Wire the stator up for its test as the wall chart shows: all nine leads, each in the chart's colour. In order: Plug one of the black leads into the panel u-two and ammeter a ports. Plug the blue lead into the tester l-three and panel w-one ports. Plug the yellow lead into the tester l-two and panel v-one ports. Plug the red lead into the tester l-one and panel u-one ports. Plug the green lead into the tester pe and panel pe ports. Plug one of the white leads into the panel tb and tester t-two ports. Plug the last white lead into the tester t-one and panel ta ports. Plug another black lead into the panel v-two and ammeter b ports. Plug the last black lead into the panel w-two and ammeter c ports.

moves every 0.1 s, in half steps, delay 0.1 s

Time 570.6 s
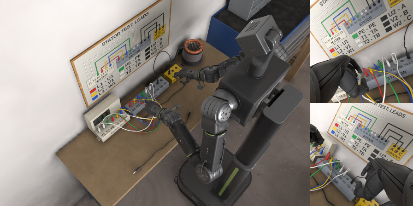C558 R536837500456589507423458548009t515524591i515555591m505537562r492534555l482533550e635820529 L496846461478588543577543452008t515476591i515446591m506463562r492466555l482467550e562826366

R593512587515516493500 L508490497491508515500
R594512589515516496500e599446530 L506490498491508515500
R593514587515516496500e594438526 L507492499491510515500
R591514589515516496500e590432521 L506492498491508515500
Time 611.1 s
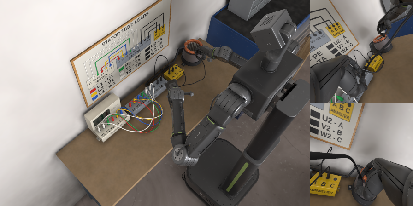C558 R561842545453588505458473587002t515528591i516548592m506538552r492536547l482535543e662834502 L528843489513595530526526407001t513471591i516452592m506462553r492464547l482465543e535816381

R432490500475504520500e444498526 L452472530504506459500
R432490500475504520500e447494533 L442474543501506459500
R432490500475506520500e451490538 L430478560498506458500
R433494501476506518500e456486544 L421482574495506458500
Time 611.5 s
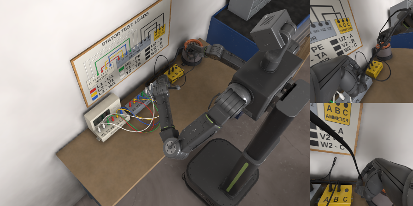C558 R548841545444582493463483591002t516528591i516548592m506538552r492536547l482535543e651835506 L519838496539587530528520406001t513471591i516452592m506462553r492464547l482465543e526811387

R441500505475506517500e462484542 L419492578492506461500
R449510509475506517500e466488529 L425506573491506462500
R463524514477506516500e480490523 L443534557490504467500
R477536513479504512500e492492522 L464558538489504473500
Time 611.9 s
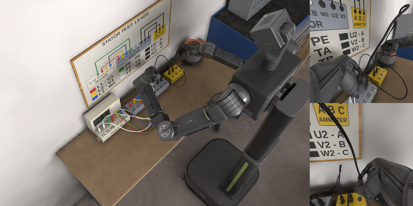C558 R536841546435574483469494595002t516528591i516548592m506538552r492536547l482535543e644832512 L505837509561576523527508404001t513471591i516452592m506462553r492464547l482465543e519811408

R490544510486502508500e501494517 L483568521492502483500
R499542506 L496564508494500492500
R504528502 L501544502
R504512499500500500500
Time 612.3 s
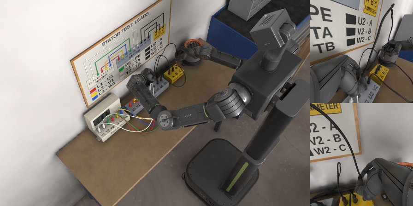C558 R533849547431569478470500595002t516528591i516548592m506538552r492536547l482535543e643831515 L501848513570569519526500404001t513471591i516452592m506462553r492464547l482465543e520811422

hold
hold
hold
hold
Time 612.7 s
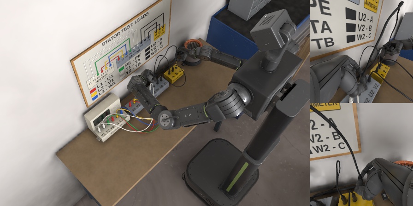C558 R533850547431569478470500595002t516528591i516548592m506538552r492536547l482535543e643832515 L501850513569570519527500404002t513471591i516452593m506462553r492464547l482465543e520811423

L504498499
L506496501
hold
hold
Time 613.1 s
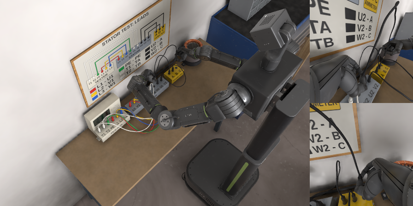C558 R533850547431569478470500595002t516528591i516548592m506538552r492536547l482535543e643832515 L502850513569570519527500404002t513471591i516452593m506462553r492464547l482465543e520812423

R503498500
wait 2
R504512499 L502510496499500496500
R506526501 L502524496495500491500
R506536501 L500534497493500488500
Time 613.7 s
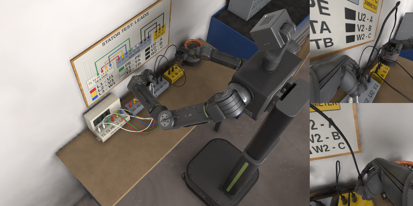C558 R534850547431569478470500595002t516528591i516548592m506538552r492536547l482535543e643832514 L502850513569569519527500404002t513471591i516452593m506462553r492464547l482465543e520812423

R504536502 L500534497494502489500
R504532502 L500530497497500492500
R504526499 L502524496496500495500
R503522498 L502520496
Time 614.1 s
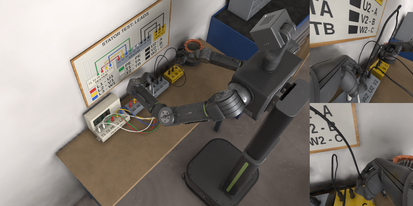C558 R534857548431569478470500595002t516528591i516548592m506538552r492536547l482535543e644832513 L501856513574565517526495404002t513471591i516452593m506462553r492464547l482465543e521811428

R503518498 L503516498
R502512499 L503510500
hold
L502500499
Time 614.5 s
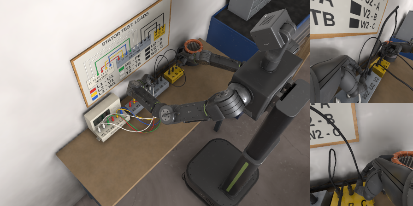C558 R534860548431569478470500595002t516528591i516548592m506538552r492536547l482535543e644832512 L502860512575564516526493404002t513471591i516452593m506462553r492464547l482465543e522811430

hold
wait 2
R502504499 L501504502
R502510499 L500510503
R502514499 L500514503
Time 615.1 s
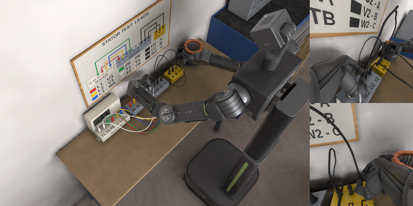C558 R534861548431569478470500595002t516528591i516548592m506538552r492536547l482535543e644832512 L501860512575564516526493404002t513471591i516452593m506462553r492464547l482465543e522811430

R502512499 L501512502
R502510499 L502512499
R503510500 L503510498
hold
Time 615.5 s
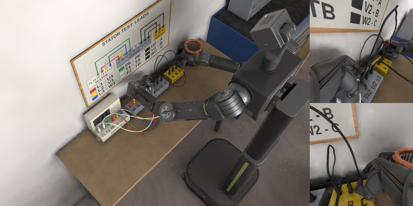C558 R534863548431569478470500595002t516528591i516548592m506538552r492536547l482535543e643833511 L501862513575564516526493404002t513471591i516452593m506462553r492464547l482465543e522810433

Rt501518487i503484490
hold
hold
hold
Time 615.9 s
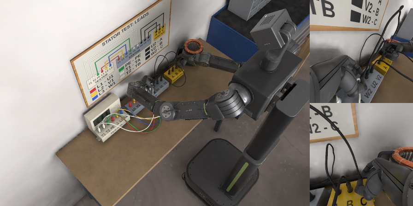C558 R534864548431569478470500595002t515529590i516548592m506538552r492536547l482535543e643833511 L501863513575564516526493404002t513471591i516452593m506462553r492464547l482465543e522810434

R502502499t503522484i504480486 L502502499t505476483i505523481
R500506497t503523483i504479484 L502506499t505475482i505523480
R500510497t504525482i505477483 L502510499
R500512497 L503512498i505524480
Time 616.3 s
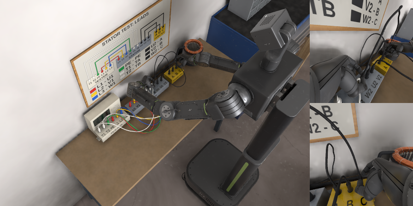C558 R534864548431569478470500595002t515529590i516549592m506538552r492536547l482535543e643833511 L501864513575564516526493404002t513471591i516452593m506462553r492464547l482465543e522810435

R502516499 L502516496
R502516499 L502514499
R504518499 L502516499
R503520500 L502518499
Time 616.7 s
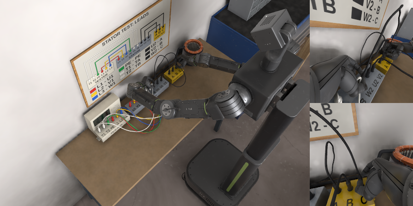C558 R534865548431569479470500595002t515529591i516548593m506538552r492536547l482535543e643833511 L501865513575564516526494404002t514471591i516452593m506462553r492464547l482465543e523809437

R503522500 L500522497
R503524500 L499524498
R502524499 L500524497
hold
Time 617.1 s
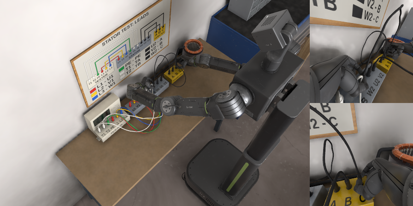C558 R535868548431569479470499595002t518529590i515549593m506538552r492536547l482535543e643833511 L500867513575564517526494404002t517472591i516452592m506462553r492464547l482465543e523807441

hold
hold
R502506499t500521485i504479485 L502504499
R502500499t499510495i502490495 L502498499t501478485i504519485m500500501r500500501l500500501
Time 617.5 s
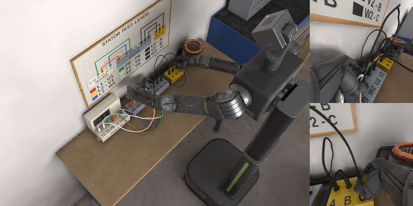C558 R535868548431569479470499595002t518529590i515549593m506538552r492536547l482535543e643833510 L500868513575564516526494404002t517472591i516452592m506462553r492464547l482465543e523806443

R500498497t500499500i499500500 L503496500t499490494i501507494m500501505r500502503l501501504
Rt500499500i499501500 Lt498501499i499496499m500501509r500501505l500501504
Rt500498500i499502500 L502496499t498503499i499493499r500501504l501502506
R502498499t500497500i500503500 L502492499t497504499i499492500m500501503l500501504
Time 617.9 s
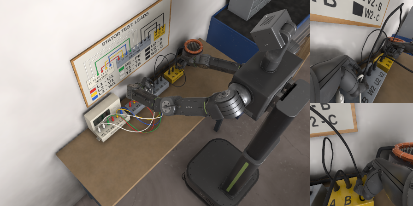C558 R535868548431569479470500595003t518528590i515549593m506538552r492536547l482535543e643833510 L500867513575565516526493404002t517472591i515453591m506463558r492466550l482466546e523808440

R503496500t500495500i500505500 L500478497i499495500m500500502r500500502
R506490501t498496500i499505499m500499504r500499501l500500502 L499462496i500499500
R511478501t498499500i500503499m500498506r500498505l500499503e513496513 L492444493r500500502l500500501
R518462504t498501500i500500499m500500506r500499504l501497504 L485432491503500500500
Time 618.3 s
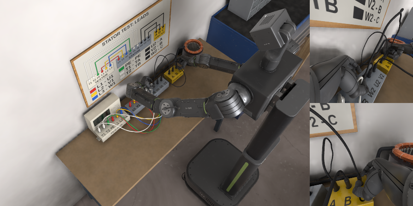C558 R535868548431569478470500595010t518524590i515554593m506538553r492536547l482535543e644833510 L499864513575565516526493404009t514476590i515445591m506464562r492466553l482467549e522809436

R524446504t498501500m500500505r500499503l501498504 L484422489511500507500r500500502
R527436502504500502500m500500504r500499505l500500503 L492418486517500515500t500499500
R526432495514498505500m500499503l500500502 L504426482524498522500e496516420
R523434487524494504500 L515434481528498526500t501499500
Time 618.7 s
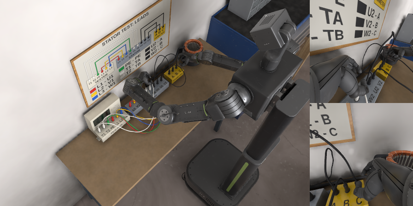C558 R538859548431569479470499595009t515525590i515554592m506537560r492534552l482533548e648832513 L496852512572567519527499404009t514477590i515446591m506464563r492466555l482467550e520810427

R522442480529492505500m500500501l500500501 L523444477530496530500
R524452479532492505500 L524450476529496531500
R533464484534492501500 L525458470525492532500
R543470490532492495500 L526466462520486532500
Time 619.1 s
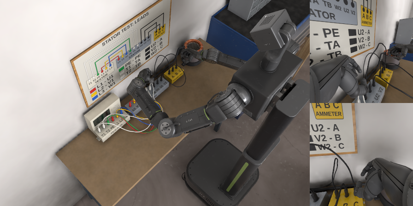C558 R542849546430570486467485593008t515525590i515554592m506536562r492533555l482533549e654833511 L498842509560574531527518405009t514476590i515446591m506464563r492466555l482467550e521813411

R555478496530492490500e554488514 L527478454513480533500
R566488500529494485500e560482519 L528488445505476532500
R574492504529494482500 L527498441499474531500
R575494505528494481500 L527504441496472528500
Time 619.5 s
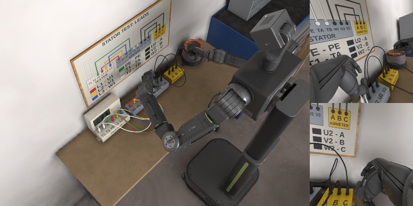C558 R550844545433574498462468587008t515525590i515554592m506537562r492533555l482533550e663831513 L502837502540580544530533411009t515476590i515446591m506464563r492466555l482467550e525814394

R575496505527494479500 L526508442496470528500
R573496506527494479500 L527508444495470526500
R575496508527494479500 L527508444494470528500
R575496508527494479500 L526508442494470528500
